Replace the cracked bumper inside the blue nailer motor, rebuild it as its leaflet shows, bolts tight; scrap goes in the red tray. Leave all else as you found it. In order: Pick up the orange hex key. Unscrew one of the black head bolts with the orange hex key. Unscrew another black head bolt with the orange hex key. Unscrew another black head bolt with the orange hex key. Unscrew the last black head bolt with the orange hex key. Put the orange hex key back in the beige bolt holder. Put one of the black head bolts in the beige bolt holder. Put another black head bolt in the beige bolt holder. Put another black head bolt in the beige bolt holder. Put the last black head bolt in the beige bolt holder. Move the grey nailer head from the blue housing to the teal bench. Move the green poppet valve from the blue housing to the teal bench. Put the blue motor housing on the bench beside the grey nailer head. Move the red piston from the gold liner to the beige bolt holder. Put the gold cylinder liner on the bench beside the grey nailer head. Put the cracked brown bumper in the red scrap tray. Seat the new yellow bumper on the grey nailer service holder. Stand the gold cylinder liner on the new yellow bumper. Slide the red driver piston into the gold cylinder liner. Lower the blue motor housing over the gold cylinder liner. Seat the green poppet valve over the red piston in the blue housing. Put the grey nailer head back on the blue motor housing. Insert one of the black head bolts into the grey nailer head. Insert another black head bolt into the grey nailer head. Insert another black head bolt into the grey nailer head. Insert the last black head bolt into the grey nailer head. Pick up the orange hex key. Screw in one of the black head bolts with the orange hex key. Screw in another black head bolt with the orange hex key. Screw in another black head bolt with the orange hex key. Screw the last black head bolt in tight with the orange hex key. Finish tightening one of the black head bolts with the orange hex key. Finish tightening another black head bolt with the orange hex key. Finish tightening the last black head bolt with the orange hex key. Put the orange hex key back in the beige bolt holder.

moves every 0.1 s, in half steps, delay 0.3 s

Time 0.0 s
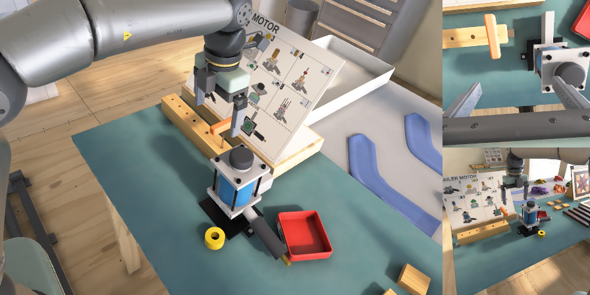C545 R509609378500600500562500421110e443551315

hold
R500496500
R500488500e500488500
R500478500e500476500
R500470500e500466500
R500460500e500462500
R500450500e500460500
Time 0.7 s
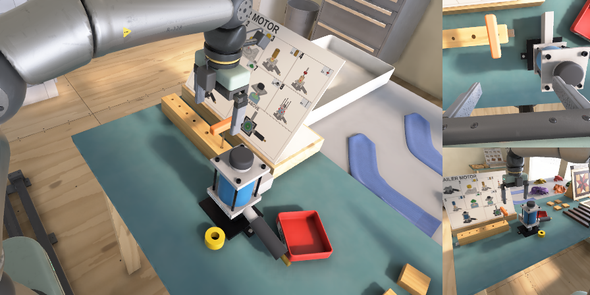C545 R509607378500600500562500421110e443550315

R500452500e500460500
R500458500e500460500
R500460500e500460500
R500460500e500460500
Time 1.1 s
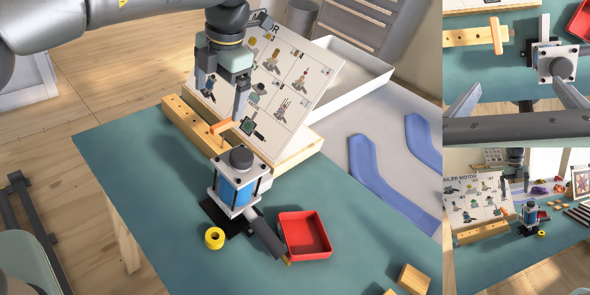C545 R509597378500600500562500421110e443542315

R500458500e500460500
R500462500e500460500
R500460500e500460500
R502462500e500460500
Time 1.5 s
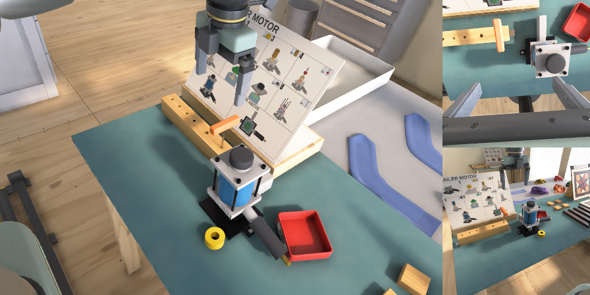C545 R509588378500600500562500421110e443533315

R500460500e500460500
R500460500e500460500
R500458500e500460500
R500460500e500460500
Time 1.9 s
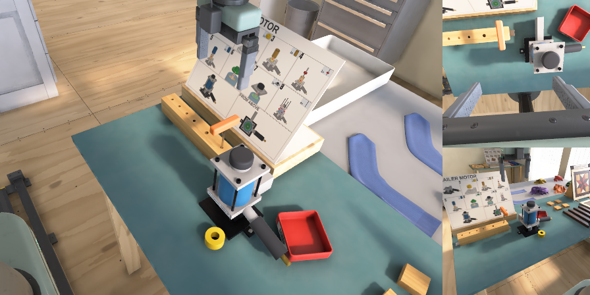C545 R509579378500600500562500421110e443524315

R500464500e500460500
R500464500e500460500
R500460500e500460500
R500458500e500460500
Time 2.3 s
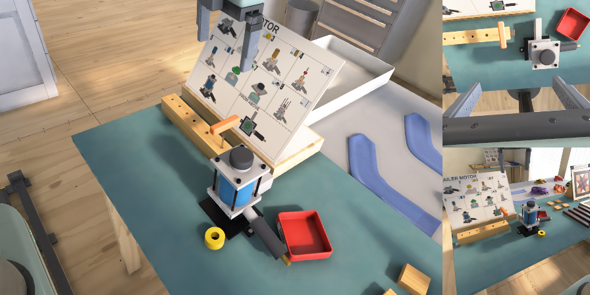C545 R509570378500600500562500421110e443515315

R500462500e500460500
R500470500e500460500
R500480500e500468500
Re500484500
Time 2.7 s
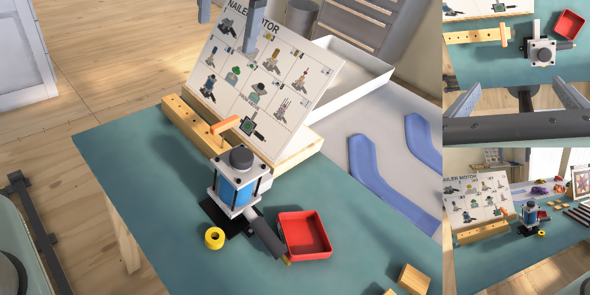C545 R509561378500600500562500421110e443506315

hold
hold
hold
hold
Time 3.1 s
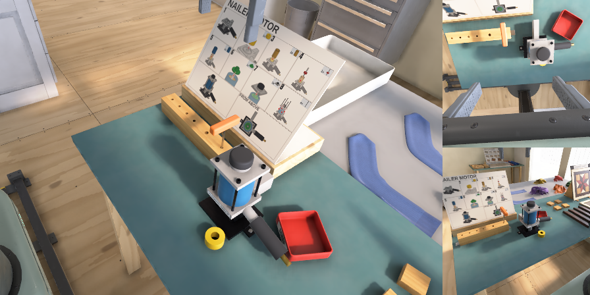C545 R509558378500600500562500421110e443500315

R502512504500500500460
R504528512500500500460
R507556524500500500460
R509578534500500500473
R511594540
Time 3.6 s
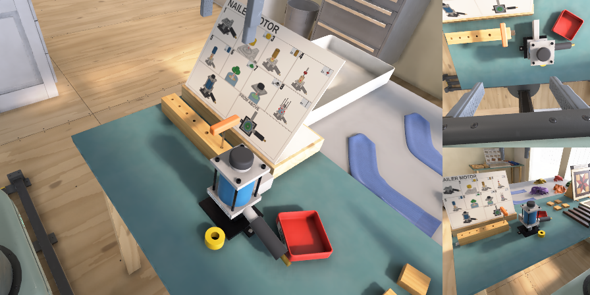C545 R509560378500600500562500421086e443500316

R513598544
R511600544500502500500
R511598542
R511598542
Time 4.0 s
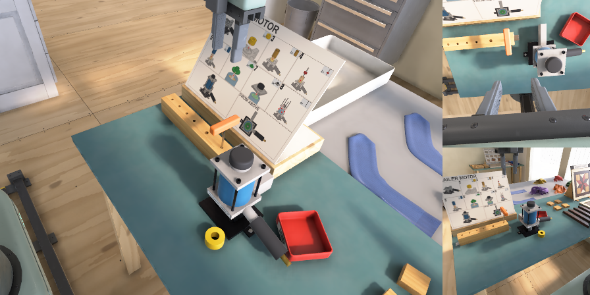C545 R511578386500600500562500421044e448503321

R513598542
R511596538
R509588530
R504566518
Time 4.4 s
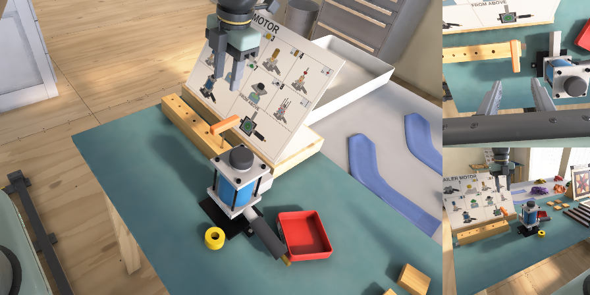C545 R513600395500600500561500421044e455510331

R502542506
R500518500
hold
hold
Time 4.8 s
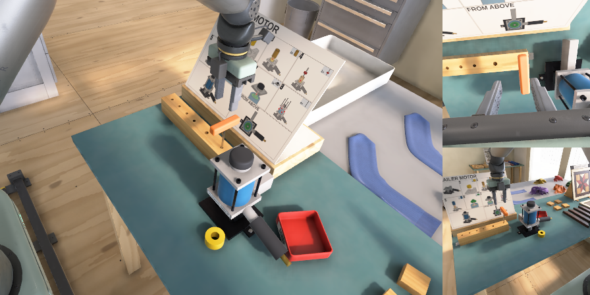C545 R515617401500600500561500421044e462519339

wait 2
R502508494502500500500
R504518488504500500500
R503532480508500502500
R503548478510498502500
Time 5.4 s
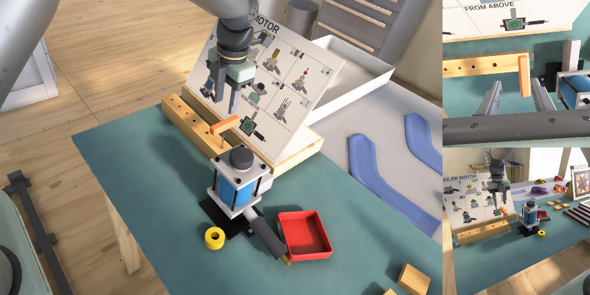C545 R515618401500600500561500421044e462519339

R504564486
R502572498502500502500
R500568504
R500556504
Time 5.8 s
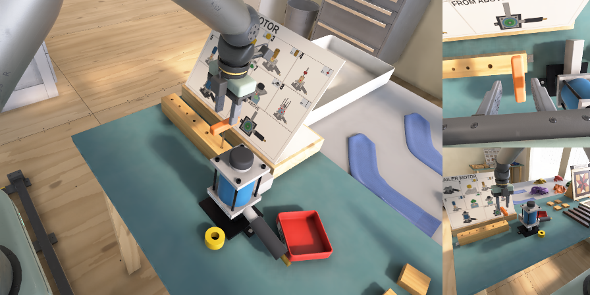C545 R516625397499600505561505421044e464519337

R498538504
R498524502
R500510500
hold
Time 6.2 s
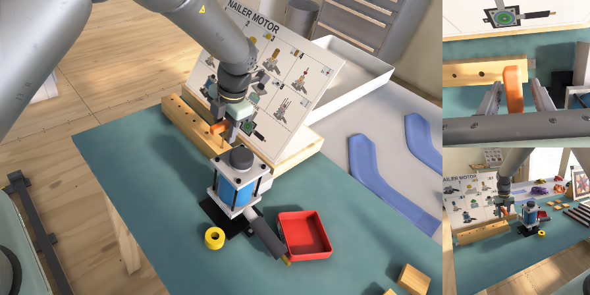C545 R516640397498600506561506421044e469525340

hold
R500500500500500500460
R500500500500500500460
R500500500500500500470
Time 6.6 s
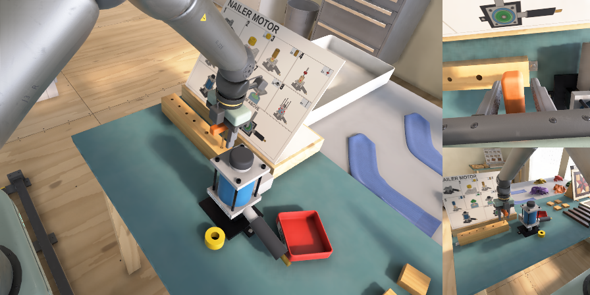C545 R516643397498600506561506421044e470527341

hold
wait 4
R500486498
R500470498
R500450496
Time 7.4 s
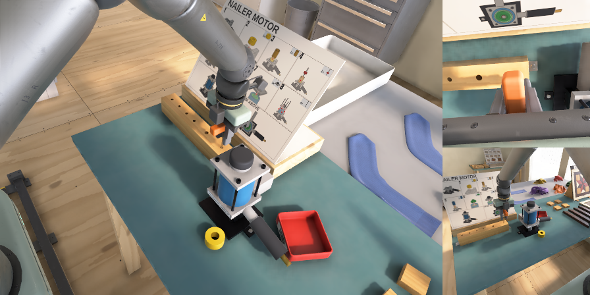C545 R516643397498600506561506421019e470527341

R502434496500502500500
R504428490500512500500
R506428484498530502500
R507432470498560504500
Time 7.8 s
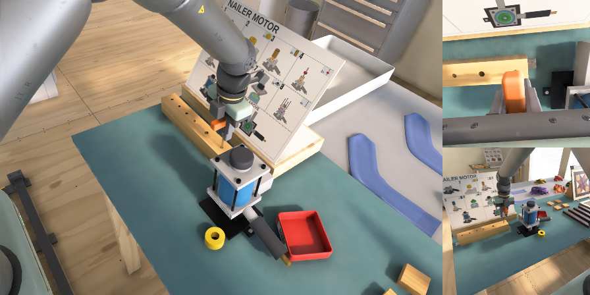C545 R516637397498600506561506421019e468524339

R513436456496588504500
R515436446494604504500
R515434446494608504500
R515432446496608504500
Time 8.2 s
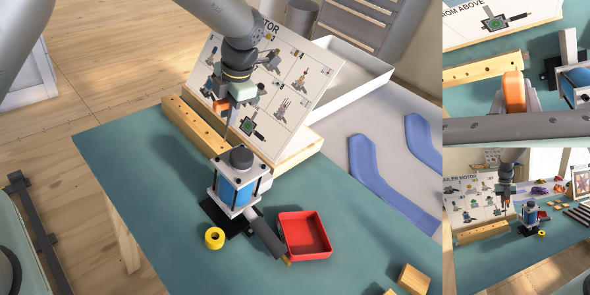C545 R517621393499600506539506408019e462517335

R517432446496608502500
R517436448496606502500
R515442452496600502500
R511464462496586500500
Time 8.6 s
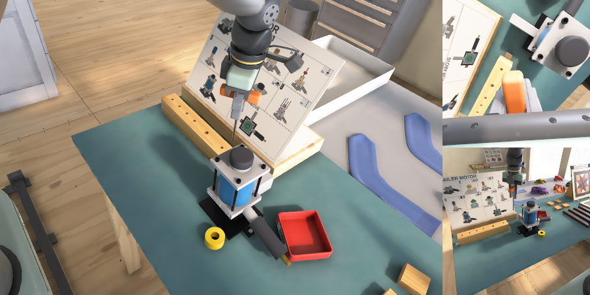C545 R521606381499600503461503408019e454510331

R505488478496568500500
R504510490498550500500
R502520498498536500500
R500516498500518500500
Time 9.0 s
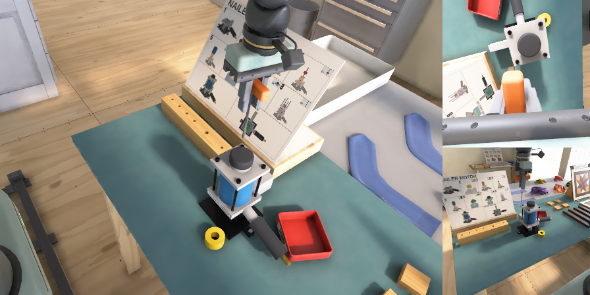C545 R524595371500600501409500459019e449507328

hold
R500500500500500498500
hold
R500500502500500500500
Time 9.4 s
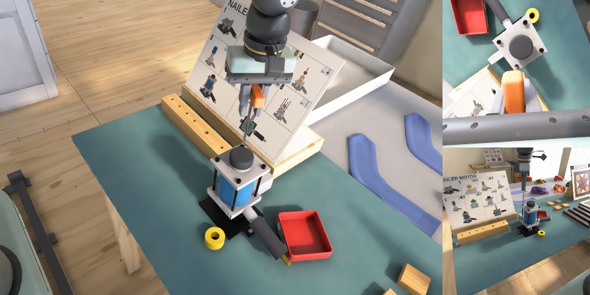C545 R524597369500600500401500486019e449507330

hold
R500504502
R498510506
R498514504
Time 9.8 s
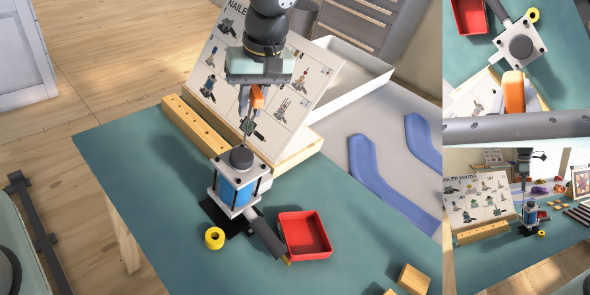C545 R524598369500600500401500486019e449507330

R498512502
R500508500
hold
hold
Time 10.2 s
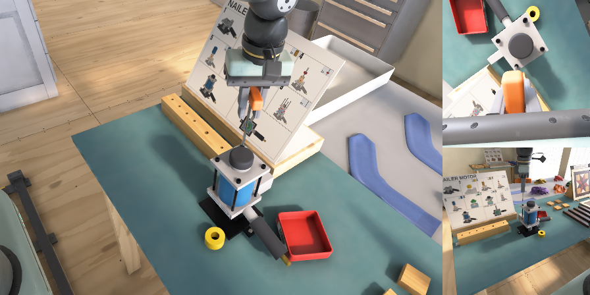C545 R524599370500600500401500486019e449508331

R500502500
R500496500
hold
R498498500
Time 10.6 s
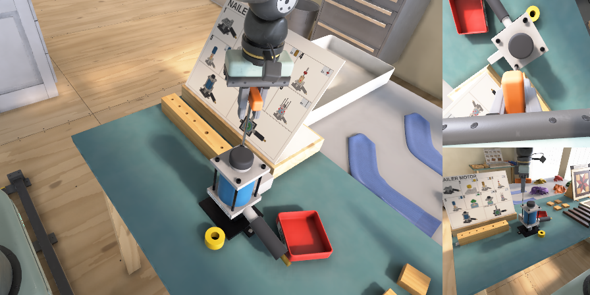C545 R524599370500600500401500486019e449508331

R498506500
R500510500
hold
hold
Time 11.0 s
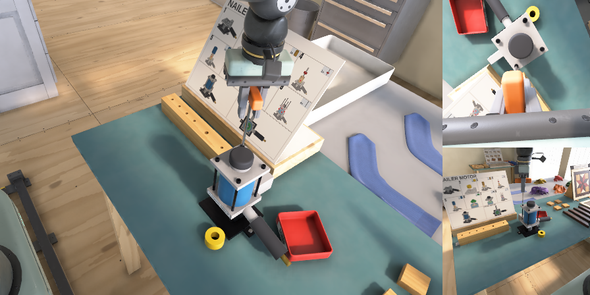C545 R524599370500600500401500486019e449508331

hold
R500502500500454500500
R500502500500406500500
R500502500502390500500
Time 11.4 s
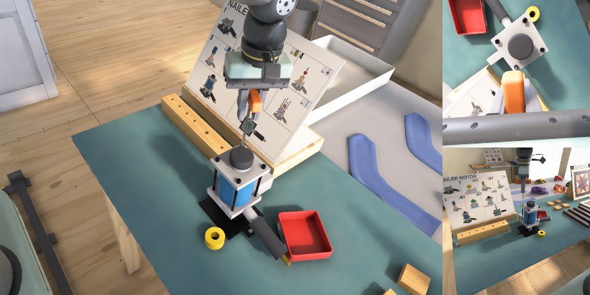C545 R524600370500600500401500486019e449508331

R500502500502388500500
R500502500500388500500
R500502498500388500500
R500502498502388500500
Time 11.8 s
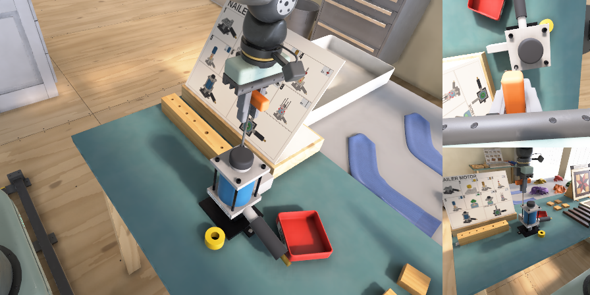C545 R524600370500600500423500436019e451507328

R502502498502388500500
R502502500500388500500
R502502500500388500500
R502502500502390500500
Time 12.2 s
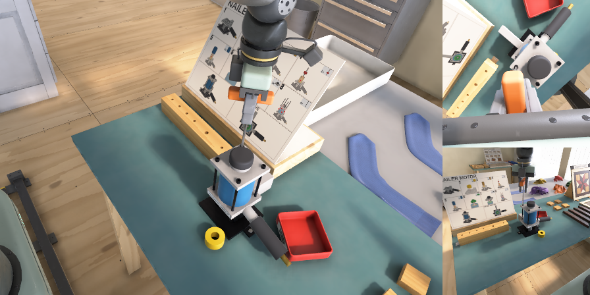C545 R523600369500600500498500400019e454507324

R502502500502388500500
R502502500502388500500
R502502500502388500500
R502502500502388500500
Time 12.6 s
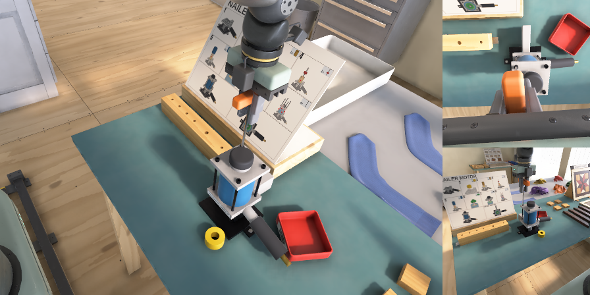C545 R524600369500600500573500432019e457507320

R502502502500388500500
R502502502500388500500
R502502502502388500500
R502502502502390500500
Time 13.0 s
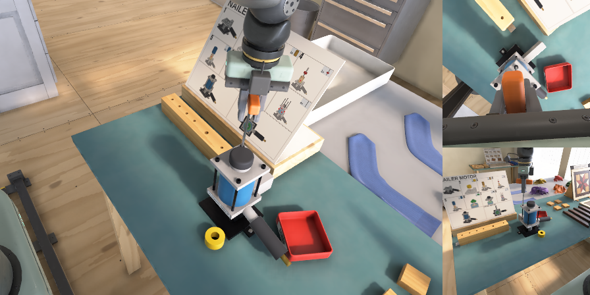C545 R524600369500600500599500510019e459507316

R502502502502390500500
R502502502502388500500
R500502502502388500500
R500502504502388500500
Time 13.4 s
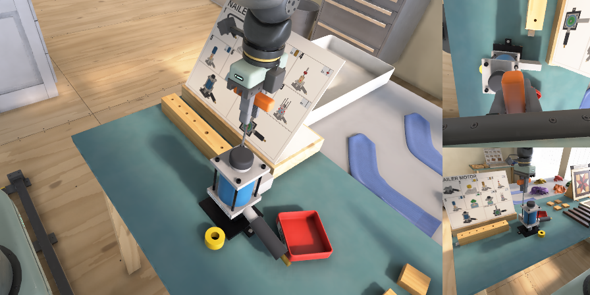C545 R524600369500600499558500581019e463508313

R500500504500396500500
R500494502502436500500
R500488500502486500500
R500488500502546500500
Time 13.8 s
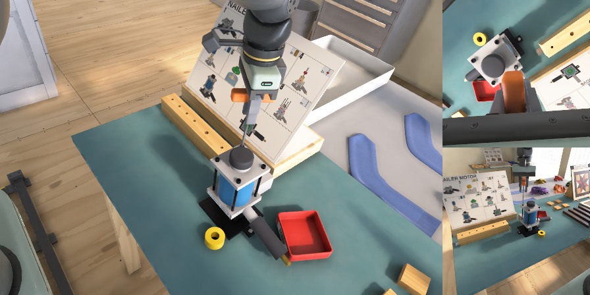C545 R524600370500600500477500597019e466509309

R502496500500592500500
R502500498498612500500
R500500498498616500500
R498500498500616500500
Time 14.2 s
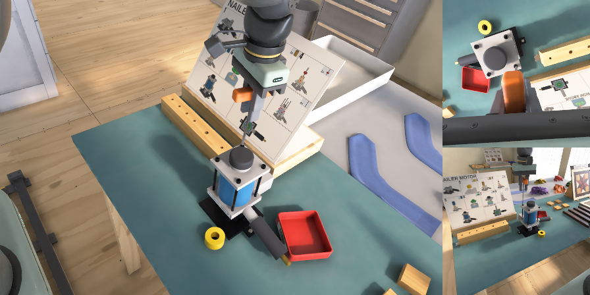C545 R524598370500600501465500594019e466509307

R498500498500616500500
R498500498500616500500
R498502500500616500500
R498500498500616500500
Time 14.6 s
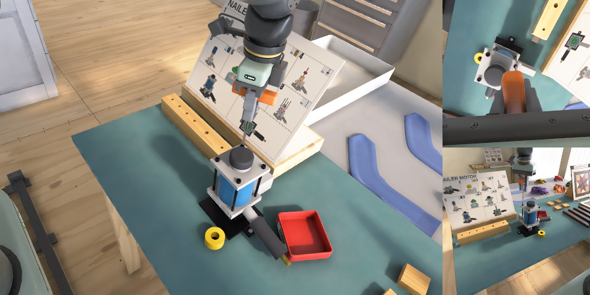C545 R524598369500600500549500587019e463507312

R498500500498616500500
R498500500498616500500
R498500500500616500500
R498498500500616500500
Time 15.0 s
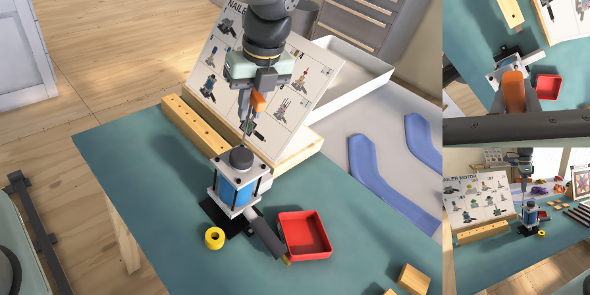C545 R524599369500600500598500518019e459506315

R500500502500616500500
R500502502500616500500
R498500502500618500500
R498500502500618500500
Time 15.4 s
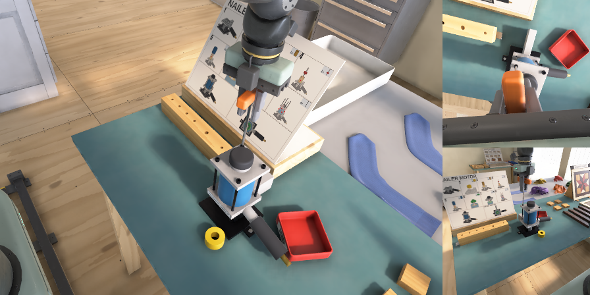C545 R524598369500600500576500435019e456506319

R500500502500616500500
R502500502500616500500
R502500502500616500500
R500500502500616500500
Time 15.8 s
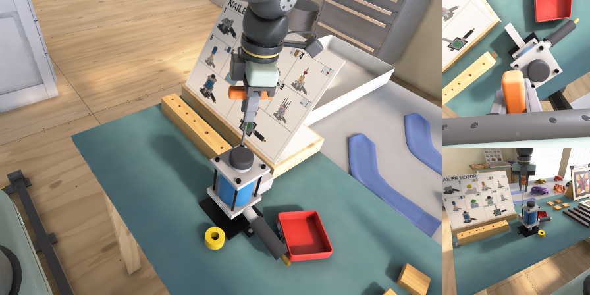C545 R523599370500600500498500400019e453506323

R500500500500616500500
R502500500500616500500
R502502500498608500500
R502506500498568500500
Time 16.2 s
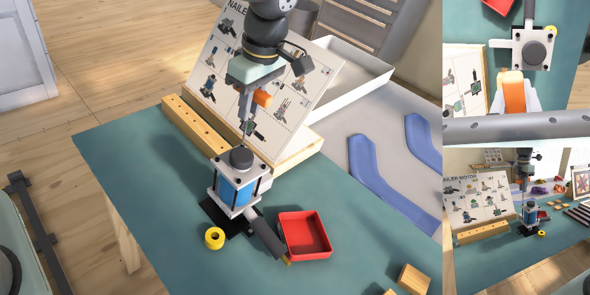C545 R524599370500600500422500438019e451507327

R500510500
hold
R500502500502500500500
hold
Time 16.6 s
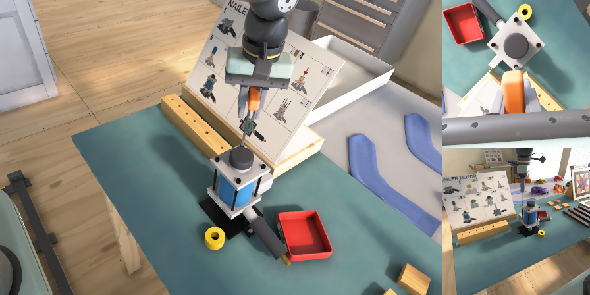C545 R524599370500600500400500506019e449508332

R500502502500500500500
hold
R500502500500492500500
R500502500502450500500
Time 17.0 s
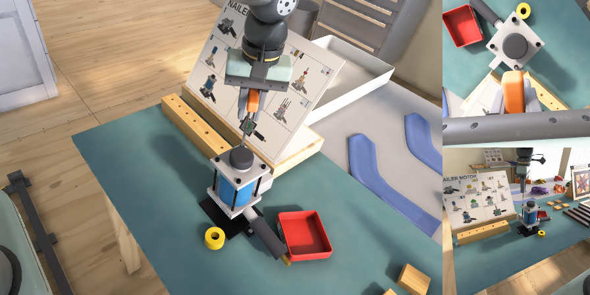C545 R524600370500600500400500508019e449508332

R498502500500406500500
R498502500500388500500
R500502500500384500500
R500502498502382500500
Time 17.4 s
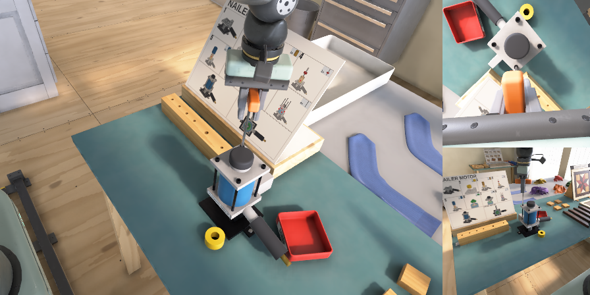C545 R524600370500600500400500492019e450508331

R500502498502382500500
R500502498500382500500
R500502500500382500500
R502502498500382500500
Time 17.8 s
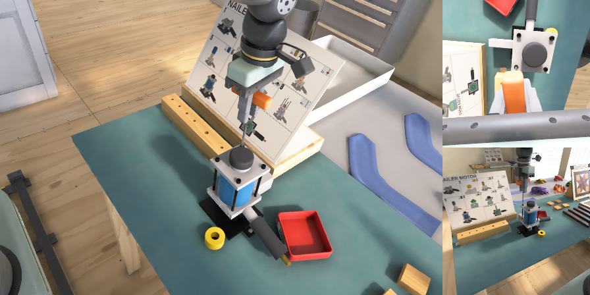C545 R524600370500600500441500419019e452507326

R502502498500384500500
R502502500500384500500
R502502500500384500500
R502502500502382500500
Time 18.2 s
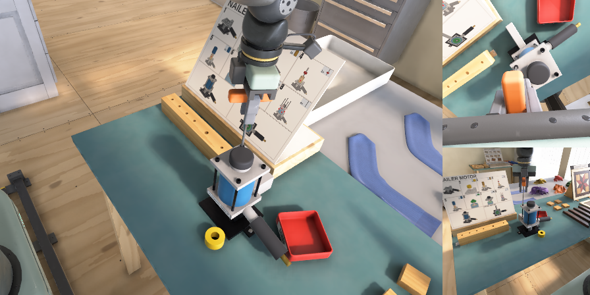C545 R523600369500600500526500403019e455506322

R502502500502382500500
R502502500502384500500
R502502502502384500500
R502502502502382500500
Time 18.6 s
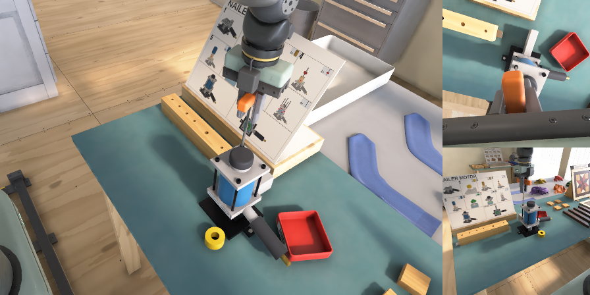C545 R524600369500600499591500459019e458507318

R502502502500384500500
R502502502500384500500
R502502502502384500500
R502502502502384500500
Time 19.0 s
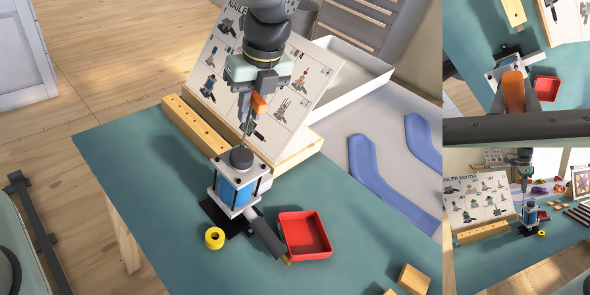C545 R524600369500600500590500544019e461507314

R500502502502382500500
R500502502500382500500
R500500502500392500500
R500494502500434500500
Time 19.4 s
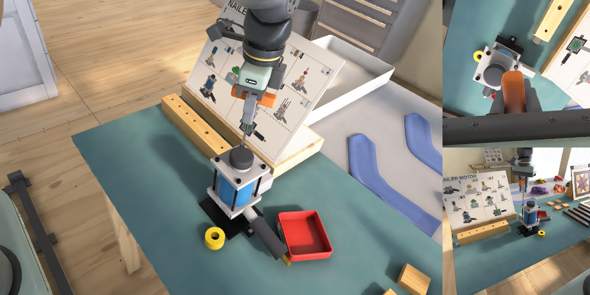C545 R524600369500600500523500597019e464508310

R500488500502484500500
R500490500500546500500
R502496498500594500500
R502500500500612500500
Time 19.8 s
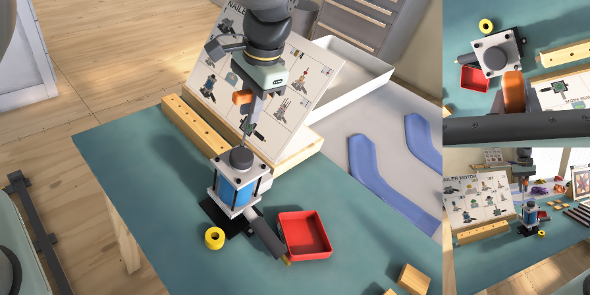C545 R524600370500600500452500588019e467509307

R500500498500616500500
R498500498500616500500
R498500498500616500500
R498500498500616500500
